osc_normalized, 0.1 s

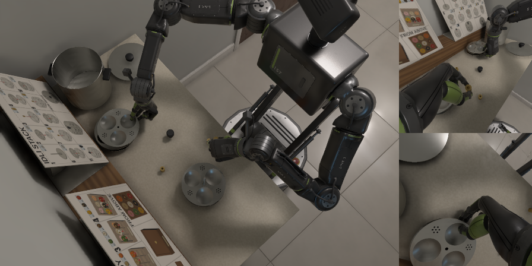R 541 -324 39, 63 -7 -77, -77 6 -63, 12, tips 15 27 124, 24 52 126, 7 55 125, -10 40 66, -22 39 59. L 404 -18 163, -23 -45 -86, -90 43 1, 5, tips 16 -31 124, 16 -58 125, 7 -45 63, -10 -42 56, -22 -42 51. Base. Camera 761 267 1349, -26 -27 -93, -76 65 2

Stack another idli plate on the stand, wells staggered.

[0.000, 0.000, 0.000, -0.001, -0.028, -0.002, 0.84, 0.001, 0.018, 0.000, -0.004, -0.007, -0.003, 0.000, 0.015, 0.000, 0.000, 0.000, 0.000, 0.000, 0.000, 0.000, 0.116, 0.079, 0.023, 0.003, 0.003, 0.172, 1.00, 0.000, 0.000, 0.000, 0.000, 0.000, 0.000, 0.000, 0.000, 0.000, 0.000, 0.000, 0.000, 0.000, 0.000, 0.000, 0.000, 0.000, 0.000]
